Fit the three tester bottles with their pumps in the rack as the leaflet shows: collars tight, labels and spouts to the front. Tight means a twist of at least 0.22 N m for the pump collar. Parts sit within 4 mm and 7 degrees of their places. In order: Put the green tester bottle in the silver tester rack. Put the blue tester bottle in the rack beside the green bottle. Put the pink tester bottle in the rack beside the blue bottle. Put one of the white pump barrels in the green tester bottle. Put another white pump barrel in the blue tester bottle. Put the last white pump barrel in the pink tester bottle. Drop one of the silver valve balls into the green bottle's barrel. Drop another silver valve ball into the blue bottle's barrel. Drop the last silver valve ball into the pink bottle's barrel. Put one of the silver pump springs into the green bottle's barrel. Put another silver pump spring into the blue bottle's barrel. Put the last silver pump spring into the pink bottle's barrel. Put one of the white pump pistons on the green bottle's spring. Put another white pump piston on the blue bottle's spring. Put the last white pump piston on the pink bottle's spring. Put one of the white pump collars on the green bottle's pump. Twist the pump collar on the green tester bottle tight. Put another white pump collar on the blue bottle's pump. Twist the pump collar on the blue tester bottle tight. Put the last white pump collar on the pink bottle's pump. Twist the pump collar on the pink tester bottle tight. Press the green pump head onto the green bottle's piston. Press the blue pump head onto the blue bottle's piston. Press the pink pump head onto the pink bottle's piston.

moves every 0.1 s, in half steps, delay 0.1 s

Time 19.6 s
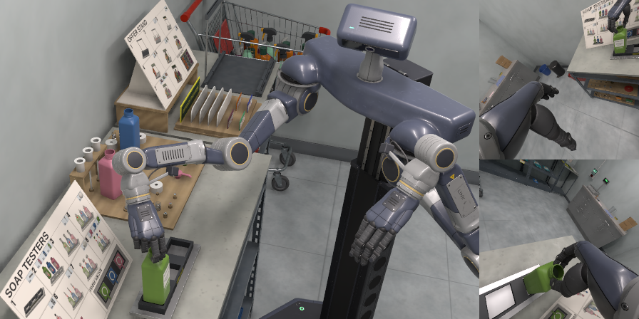C535 R466767536504600500543498410025t515525624i524565625m506564625r490543556l478542551e511733600 L590721503500600501579500561096t515512623i521394624m504394625r487393622l472396602e657730508

hold
hold
R503496503
R503484503502498499500
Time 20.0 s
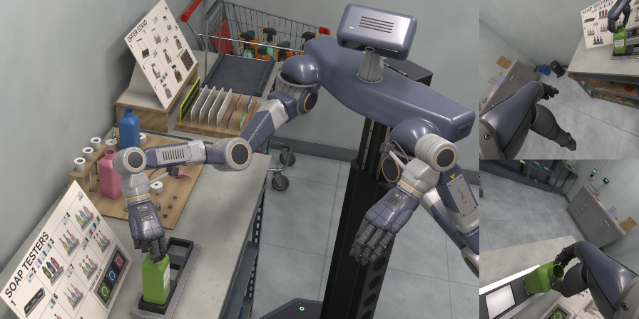C535 R466767536504600500543498410025t515525624i524565625m506564625r490543556l478542551e511733600 L590720503500600500579500561096t515512623i521394624m504394625r487393622l472396602e657730508

R504472505
R502478506
hold
hold
